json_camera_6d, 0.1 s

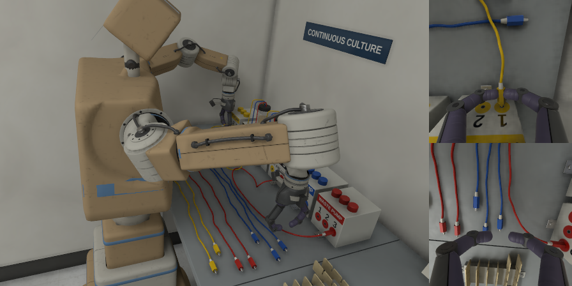R 191 231 832, -7 89 46, 91 -13 39, 25, tips 0 -21 130, 0 20 131. L 51 -76 1476, -7 89 45, -35 -45 82, 5, tips 0 12 129, 0 -10 130. Base. Camera 635, 7 -89 -46
{"right": {"position": [0.191, 0.231, 0.832], "rotation": [-0.408, -0.442, 0.799, 0.910, -0.133, 0.392], "gripper": 0.025, "thumb": [0.000, -0.021, 0.130], "index": [0.000, 0.020, 0.131]}, "left": {"position": [0.051, -0.076, 1.476], "rotation": [-0.934, 0.099, -0.342, -0.349, -0.449, 0.823], "gripper": 0.005, "thumb": [0.000, 0.012, 0.129], "index": [0.000, -0.010, 0.130]}, "base": [0.000, 0.000, 0.000]}

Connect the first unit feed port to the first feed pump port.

{"right": {"position": [0.190, 0.231, 0.832], "rotation": [-0.408, -0.442, 0.799, 0.910, -0.132, 0.392], "gripper": 0.025, "thumb": [0.000, -0.021, 0.130], "index": [0.000, 0.021, 0.131]}, "left": {"position": [0.058, -0.078, 1.478], "rotation": [-0.935, 0.101, -0.341, -0.348, -0.450, 0.822], "gripper": 0.000, "thumb": [0.000, -0.008, 0.116], "index": [0.000, 0.021, 0.096]}, "base": [0.000, 0.000, 0.000]}
